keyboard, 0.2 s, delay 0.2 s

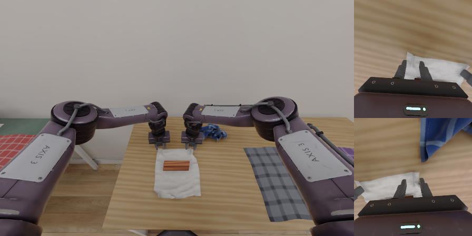R 79 669 420, 0 100 0, 100 0 -9, 35. L -94 668 421, -1 100 -1, 99 1 10, 34. Base. Head 0 45. Camera 1533, 0 71 70, 100 0 0

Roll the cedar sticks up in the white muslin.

R> f1 w1 q1 L> d1 f1 e1
